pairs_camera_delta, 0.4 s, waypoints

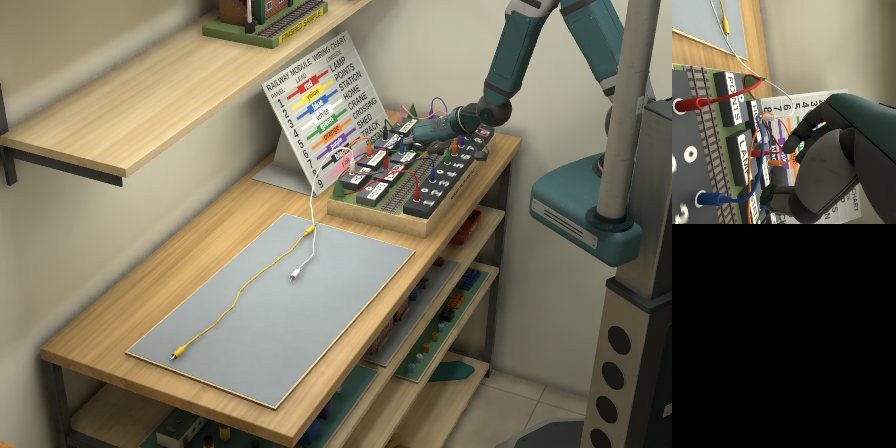R 199 -168 2445, -13 39 91, -99 -15 -8, 9, tips 17 30 106, 18 64 107, 6 43 74. Base. Camera 2102, 0 -85 -52

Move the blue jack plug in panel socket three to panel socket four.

position x=+11 y=+11 z=-5 rotation rx=+7.5 ry=-3.3 rz=-7.5 grip=+1 thumb thumb_x=+0 thumb_y=+1 thumb_z=+0 index index_x=+0 index_y=+0 index_z=+0 middle middle_x=+0 middle_y=+0 middle_z=+0 | base forward=+0 left=+0 turn_left=+0.0
